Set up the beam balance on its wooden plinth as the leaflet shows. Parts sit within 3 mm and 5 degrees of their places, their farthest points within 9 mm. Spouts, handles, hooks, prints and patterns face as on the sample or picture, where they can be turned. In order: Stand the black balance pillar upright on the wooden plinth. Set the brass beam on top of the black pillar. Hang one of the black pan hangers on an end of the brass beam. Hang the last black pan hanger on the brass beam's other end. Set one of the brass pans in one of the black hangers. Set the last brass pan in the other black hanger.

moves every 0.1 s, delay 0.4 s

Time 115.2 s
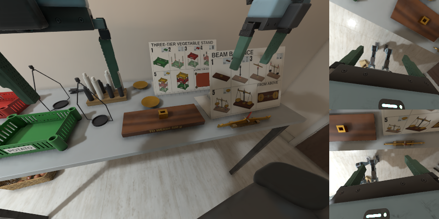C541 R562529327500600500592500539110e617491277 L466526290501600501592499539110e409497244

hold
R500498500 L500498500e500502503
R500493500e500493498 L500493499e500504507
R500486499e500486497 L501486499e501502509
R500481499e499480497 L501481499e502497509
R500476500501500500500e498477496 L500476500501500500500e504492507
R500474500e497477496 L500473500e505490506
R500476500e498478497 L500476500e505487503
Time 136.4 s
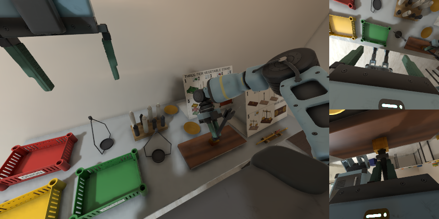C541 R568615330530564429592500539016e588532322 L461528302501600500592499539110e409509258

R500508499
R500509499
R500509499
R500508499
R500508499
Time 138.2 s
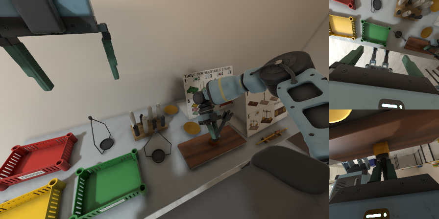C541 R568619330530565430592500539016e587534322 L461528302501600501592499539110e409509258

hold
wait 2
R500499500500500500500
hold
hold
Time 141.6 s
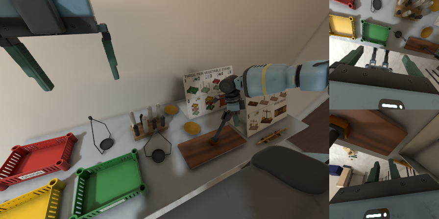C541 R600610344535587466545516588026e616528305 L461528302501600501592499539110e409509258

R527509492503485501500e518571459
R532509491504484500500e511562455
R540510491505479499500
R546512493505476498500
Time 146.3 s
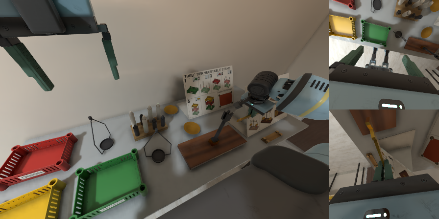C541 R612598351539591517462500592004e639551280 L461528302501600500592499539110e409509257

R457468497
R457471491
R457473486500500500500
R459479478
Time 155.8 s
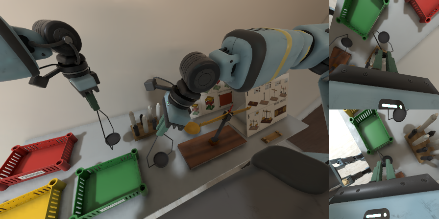C541 R498575305459591494484499599012e597515312 L440566327499600501424499565012e405515258

L531495492500490500500e518490503
L521496495500495500500e513492501
L510497497
hold
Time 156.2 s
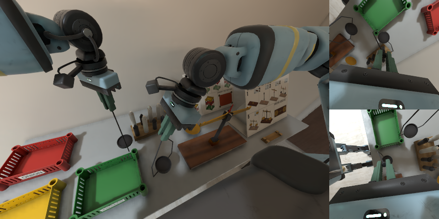C541 R501572299461591484461499592012e599516312 L457563321499600501410499544012e412509260

L500500500
hold
B500500499
L500500500 B497496492
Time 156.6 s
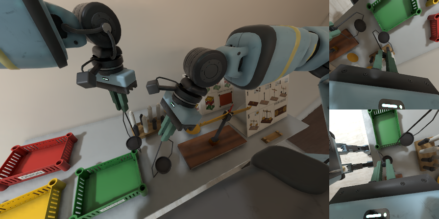C541 R501572299461591484461499592012e599516312 L467561319499600500407499536012e418506260

B491488479
R502499500500500500500 L502499500500499500500 B484481464
B479475452
B476471446
B476470444
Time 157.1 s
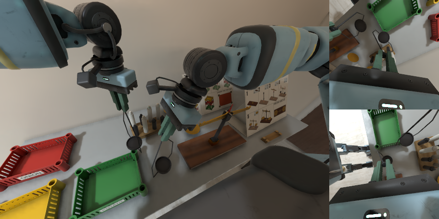C541 R501572299461591484461500592012e600516312 L468561319499600500407499536012e419506260

B477472446
B480477454
B485482465
L498500499 B491489479
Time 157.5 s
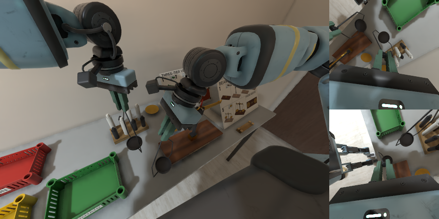C541 R501572299461591484461500592012e598516312 L468561319499600500406499535012e418506260

hold
hold
hold
hold
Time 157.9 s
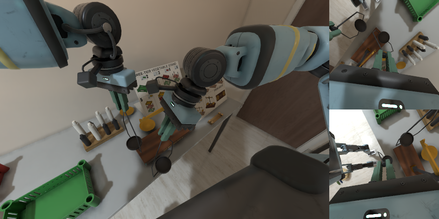C541 R501572299461591484461499592012e598516312 L467561319499600500406499535012e417506261

hold
hold
hold
hold
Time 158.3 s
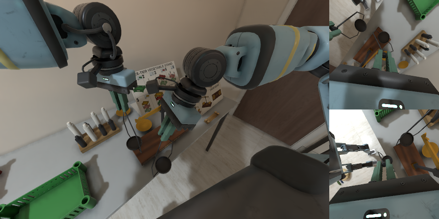C541 R501572299461591484461500592012e599516312 L468561319500600500406500535012e418506260

R507501509500506500500 L496506503
R515503520500513500500 L492512506
R523503531500521500500 L490518509
R528502539500527500500 L489519510
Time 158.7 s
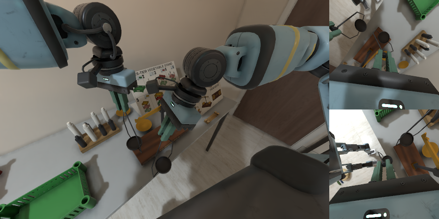C541 R501572299461591484461500592012e598516312 L468561319499600500406499535012e418506260

R532501543500530500500 L492516509
R533499544500531499500e527513485 L496511508
R533497544500531499500 L499506505
R533497544500531500500
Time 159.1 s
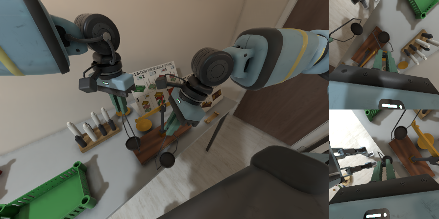C541 R506573307459591491479500598012e606518309 L465566321499600500406499535012e417509261

R532497544501531500500
R531496543500531499500
R528496542500531500500
R525497541500531500500e499501501
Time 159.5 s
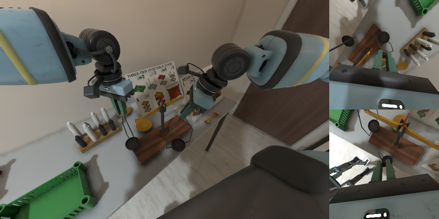C541 R521573325459591510524500597012e617523302 L462571325499600500406499535012e416512263

R520497538500531499500
R514497535500530499500
R503497531501529500500
R495499525501527500500
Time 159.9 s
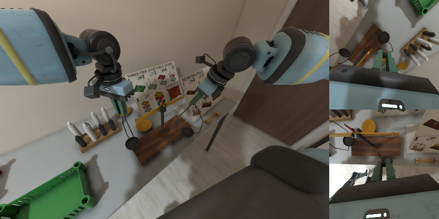C541 R534571344468591528566500575012e622525299 L462571325499600500406499535012e416512263

R488501517500521500500
R486501510500514500500
R490501504500507500500
hold
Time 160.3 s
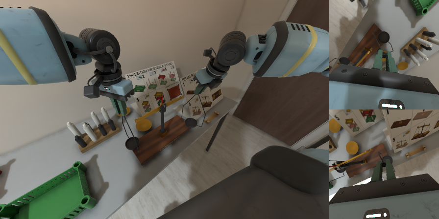C541 R540570360484591539592500538012e617521302 L462571324499600500406499535012e416512263

hold
hold
R500499500
hold
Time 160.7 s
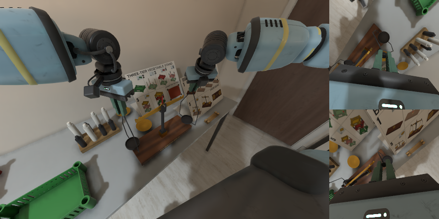C541 R536570365493591542599500516012e607516307 L462571324499600500406499535012e417512263

hold
hold
R492501504 L509500497500501499500
R483502507 L518500495
R479503507501501500500e481497510 L522500496
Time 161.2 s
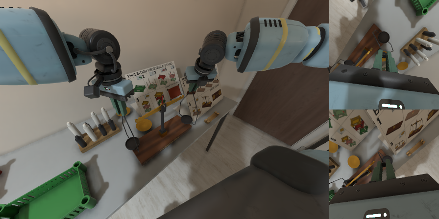C541 R536570365493591541599500516012e607516307 L462571324499600500406499535012e417512263

R479504504e483499509 L522500498
R483505498 L519502503500501500500
R487506493 L514506507
R492509494 L507509506
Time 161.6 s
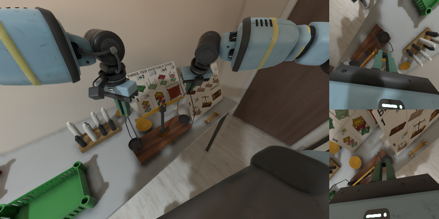C541 R531571367493591541599500516012e604515309 L467571323500600500407500536012e418512264

R497511497 L503511502
R500507499 L501507500
hold
hold
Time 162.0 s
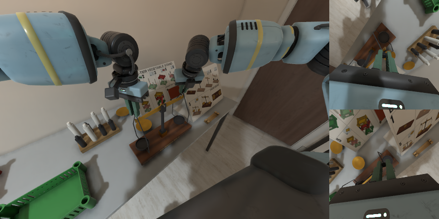C541 R524573366493590542599500515012e597514312 L474573325500600500407500537012e424513266

hold
hold
R500503500 L499504500500499500500
R499506499500499501500 L499508500500499501500
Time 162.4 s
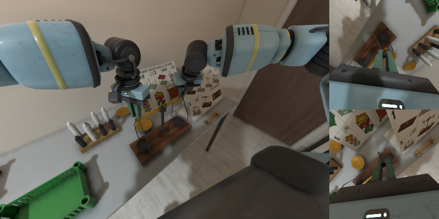C541 R524576366493590542599500515012e597515312 L475575325500600500407500537012e424515267

R499505499
R500503500499500500516 L500503500500500500516
hold
R500502500
hold
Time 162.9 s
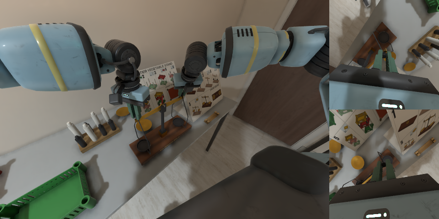C541 R524577366493590542599501516012e597515312 L475577325500600500407500536012e424515268

R501498499 L500498500
R501491496 L500490500
R501483493 L500481500
R501479491 L500477500
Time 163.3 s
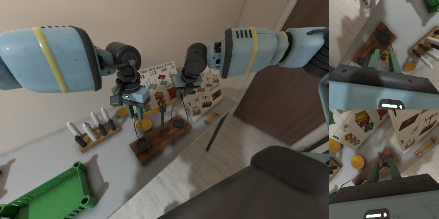C541 R524578365493591542599501516028e597516312 L475578325500600500407500536028e424516268

R502480491 L501479500
R501488494 L501487500
R500496498 L500495500
hold
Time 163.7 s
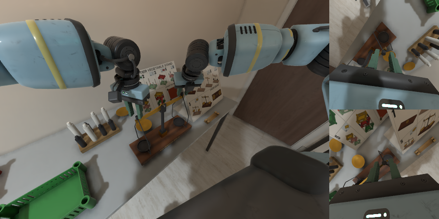C541 R524574364493591542599501516028e598514311 L474573325500600500407500536028e424514267

hold
hold
hold
hold
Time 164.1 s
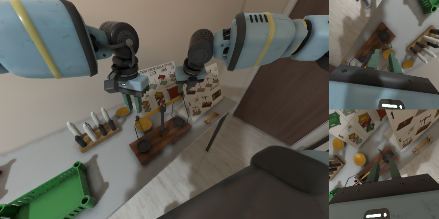C541 R525569361493591542599501516028e599512310 L475568325500600500407500536028e425512266

hold
hold
hold
hold
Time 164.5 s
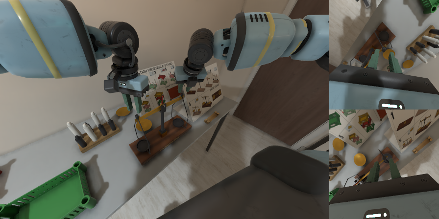C541 R525569361493591542599501516028e599512310 L475567325500600500407500536028e425512266

hold
L494499507502506499487
L487498514505513497500e489502497
L483502518509520495500e480506496
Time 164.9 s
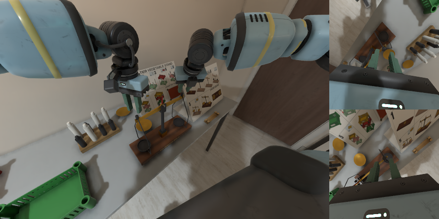C541 R525569361493591542599501516028e599512310 L475568325500600500407500536028e425512266

L482508520512525494500e474512496
L484516521514528495500e471518495
L485522520515528496500e472520495
L487527519516527497500
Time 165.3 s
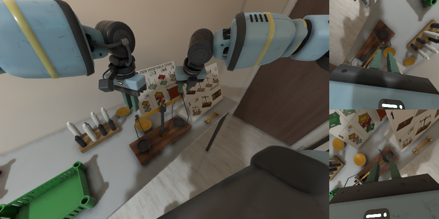C541 R525569361493591542599501516028e599512310 L472567328502600503410500544015e423512266

L487531519517527498500
L488533518518527499500
L489535516519526500500
L491537515520525501500
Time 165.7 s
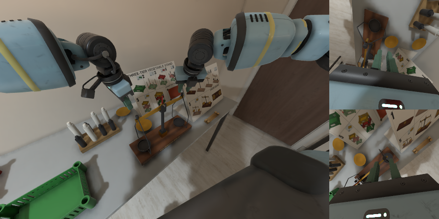C541 R525569361493591542599501516028e599512310 L465573337514597520434494575015e412519264

L492538514520525502500
L493539512521524503500
L494539510522522504500
L496540507523522505500e490534490
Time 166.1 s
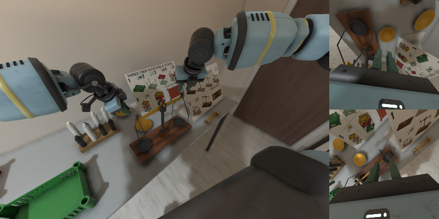C541 R525568361493591542599501516028e599512309 L460587344526589537468472590015e401532262

L498540504523521505500
L499540500523519506500
L502540496522516506500
L504530494517511505500
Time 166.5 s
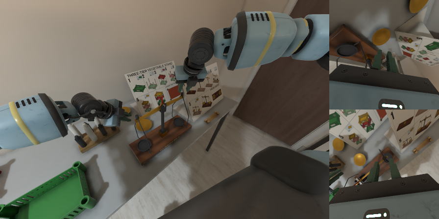C541 R525568361493591542599501516028e599512309 L456604350538576552502443582015e394548258

L504521493511507503500
L503510496
L501504499501501501500
hold
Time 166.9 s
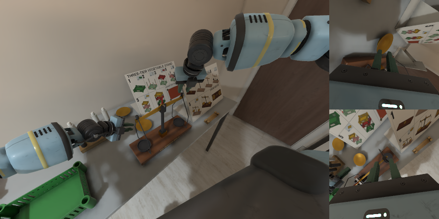C541 R525569361493591541599501516028e599512310 L456623350549561563529421554015e391564254

L500500500500500500500
hold
hold
hold
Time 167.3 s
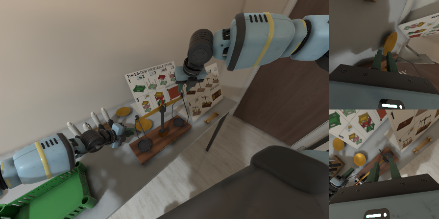C541 R525569361493591542599501516028e599512310 L457628349551556565534417544015e391568252

L504505508
L508510516501500500500
L510512518
L508510515
L507508512
L506506509
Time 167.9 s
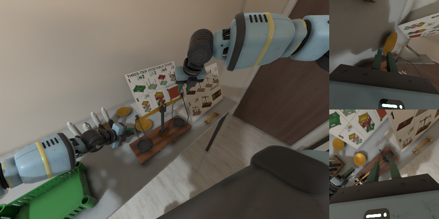C541 R525569361493591542599501516028e599512310 L458629350551556565534417544015e393569254

L503504505
hold
hold
L500499500500500500485
